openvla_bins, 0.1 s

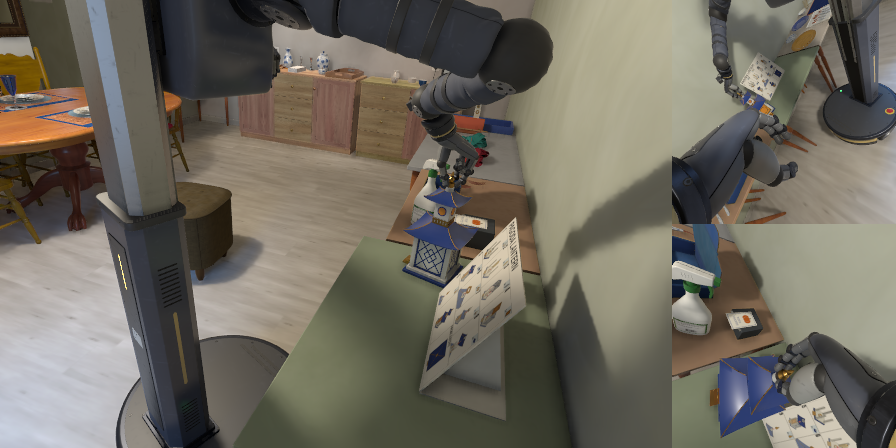R 281 -104 977, -6 88 47, 95 -9 29, 9, tips 11 34 123, 24 56 124, 6 60 125, -10 41 57, -22 41 51. L -226 -423 1213, -4 88 47, -50 -43 75, 36, tips 15 -21 124, 24 -72 125, 6 -72 125, -10 -40 66, -22 -39 59. Base. Camera 607, 6 -88 -47

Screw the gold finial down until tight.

128 128 128 129 130 128 0 129 129 128 128 128 128 128 127 128 128 130 127 128 128 128 128 128 128 128 128 128 95 128 128 128 128 128 128 128 128 128 128 128 128 128 128 128 128 128 128
